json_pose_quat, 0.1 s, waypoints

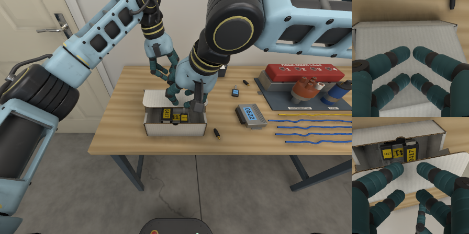R 418 -17 237, 33 25 -91, 0 96 26, 13, tips 19 -15 132, 19 15 131, -19 14 131, -19 -15 131. L 570 28 207, 5 -23 -97, 0 -97 23, 2, tips 18 10 130, 19 -8 129, -19 -8 129, -19 8 129. Base. Head 0 50. Camera 131 0 496, 64 0 -77, 0 -100 0
{"right": {"position": [0.418, -0.017, 0.237], "rotation": [0.165, 0.024, 0.977, 0.130], "gripper": 0.013, "thumb": [0.019, -0.015, 0.132], "index": [0.019, 0.015, 0.131], "middle": [-0.019, 0.014, 0.131], "ring": [-0.019, -0.015, 0.131]}, "left": {"position": [0.570, 0.028, 0.207], "rotation": [0.113, 0.993, 0.004, 0.023], "gripper": 0.002, "thumb": [0.018, 0.010, 0.130], "index": [0.019, -0.008, 0.129], "middle": [-0.019, -0.008, 0.129], "ring": [-0.019, 0.008, 0.129]}, "base": [0.000, 0.000, 0.000], "head": [0.000, 0.872]}

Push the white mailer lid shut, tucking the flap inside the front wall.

{"right": {"position": [0.417, -0.004, 0.221], "rotation": [0.167, 0.027, 0.976, 0.135], "gripper": 0.014, "thumb": [0.019, -0.014, 0.132], "index": [0.019, 0.014, 0.131], "middle": [-0.019, 0.014, 0.132]}, "left": {"position": [0.564, 0.009, 0.199], "rotation": [0.115, 0.993, 0.005, 0.027], "gripper": 0.013, "thumb": [0.018, 0.015, 0.131], "index": [0.019, -0.015, 0.131], "middle": [-0.019, -0.014, 0.131], "ring": [-0.019, 0.015, 0.131]}}
